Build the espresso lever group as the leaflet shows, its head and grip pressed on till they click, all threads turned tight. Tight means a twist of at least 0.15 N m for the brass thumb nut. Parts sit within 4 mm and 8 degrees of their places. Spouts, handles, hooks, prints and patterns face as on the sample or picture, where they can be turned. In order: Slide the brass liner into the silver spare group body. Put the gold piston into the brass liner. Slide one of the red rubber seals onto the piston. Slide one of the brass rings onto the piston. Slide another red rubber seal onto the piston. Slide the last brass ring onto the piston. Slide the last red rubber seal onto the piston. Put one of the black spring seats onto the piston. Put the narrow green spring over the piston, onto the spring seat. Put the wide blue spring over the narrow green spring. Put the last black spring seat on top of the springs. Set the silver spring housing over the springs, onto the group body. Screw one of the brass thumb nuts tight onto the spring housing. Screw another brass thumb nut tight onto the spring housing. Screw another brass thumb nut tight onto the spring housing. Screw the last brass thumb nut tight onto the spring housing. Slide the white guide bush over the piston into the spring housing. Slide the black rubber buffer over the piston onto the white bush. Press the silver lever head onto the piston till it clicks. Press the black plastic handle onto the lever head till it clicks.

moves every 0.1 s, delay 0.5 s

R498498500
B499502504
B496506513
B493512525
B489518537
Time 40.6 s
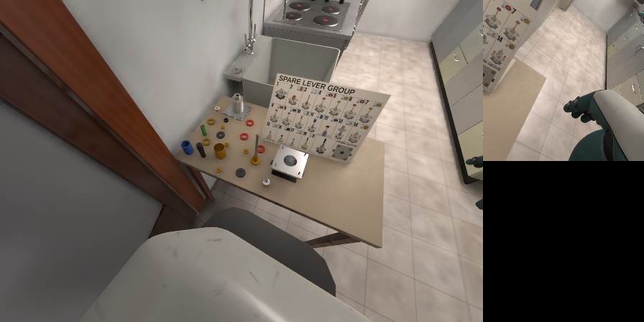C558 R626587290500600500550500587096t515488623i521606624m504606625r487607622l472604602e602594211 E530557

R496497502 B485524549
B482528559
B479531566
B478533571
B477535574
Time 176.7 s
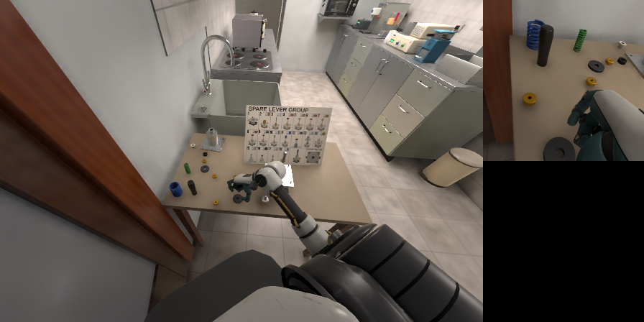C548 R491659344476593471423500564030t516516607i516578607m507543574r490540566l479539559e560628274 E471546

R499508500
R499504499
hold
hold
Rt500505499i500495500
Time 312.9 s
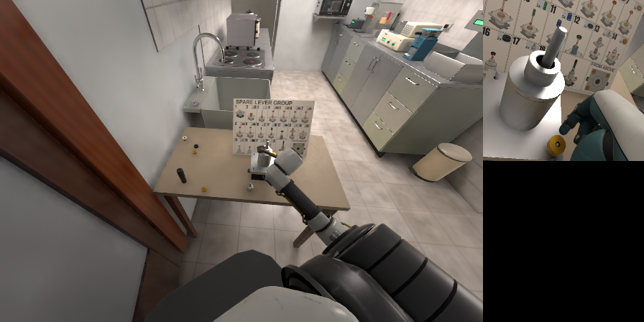C548 R536644371486598510540496592025t517517625i515570626m507544574r490540566l479539559e574619277 E471546

hold
R498499499500499500500
hold
hold
Rt499504500i500494500
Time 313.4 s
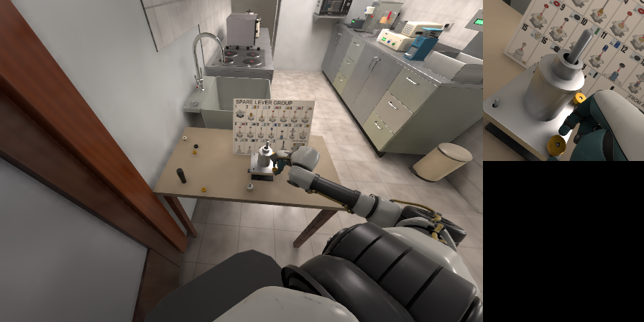C548 R535644371483598503493496600017t516524624i515569626m507544574r490540566l479539560e598591283 E471546

hold
Rt500504500i500494500
Rt500504500i500498500
Rt501506499i501492498m499500499
Rt501517494i503481493m500500497r500500498l501501498
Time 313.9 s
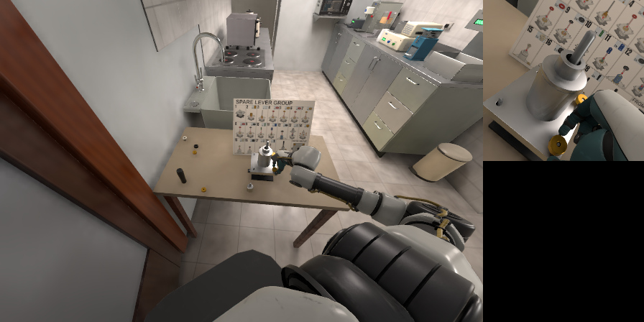C548 R535644371482598502490496599016t515525624i515569626m507544574r490540566l479539560e599589284 E471546

Rt503525491i505473489r500500497
Rt503525491m500500497l501500497
R498498500t504527490i506472488m500500497r500500497l501500497
Rt504531487i506468485m500500497r500500497
R498498499500504500500t505535484i507465482m500500497r500500497l500500498
R498498499500510500500t506539481i508463479m500500497r500500497l500500498
R497498498500515500500t507540479i509461476m500500497l500500498
R497498499500517500500m500500497r500501497l500501498
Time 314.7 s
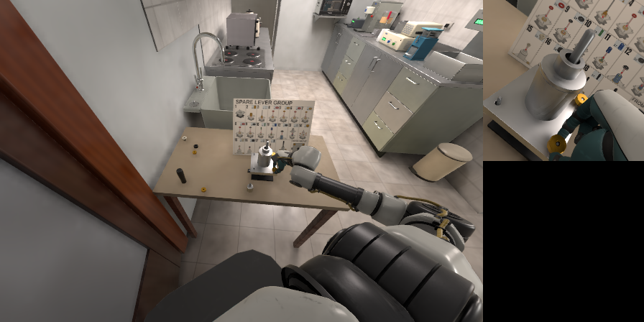C548 R535644371482598502490496599007t514530624i515562625m507544572r490540563l479539557e599589284 E471546

R497498499500517500500m500500497l500501498
R498498499500517500500
R498498499500517500500t513539480m500501498r500501499l500501499
R498498499500518499500
R498498499500518499500
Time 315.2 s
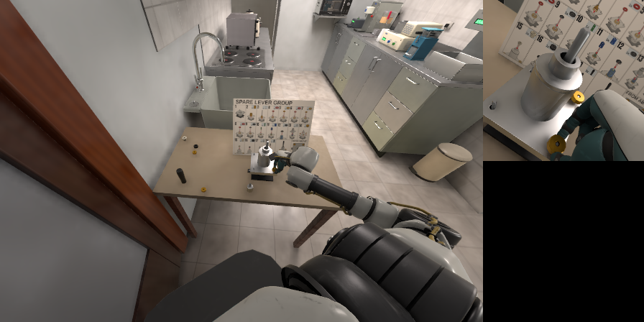C548 R535644371483598504502496600006t512532623i516561625m507544567r490540559l479540554e595597281 E471546

R498498498500518500500t516538480i508461477r499501499l500501499
R499498498500518500500t518538480
R499498498500518500500
R498498498500518499500t521537480r500501500
R498498498500518499500t515536482
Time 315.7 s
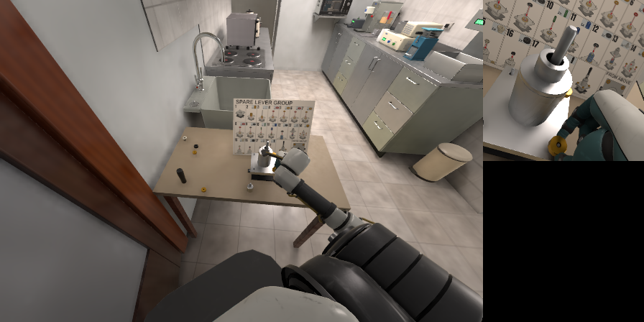C548 R535644371484598508530497595005t507533623i516560625m507545563r490541557l478541551e580615277 E471546

R498498498500518499500
R499498497500518500500
R499498497500518500500
R499497496500518500500
R499497496499518499500
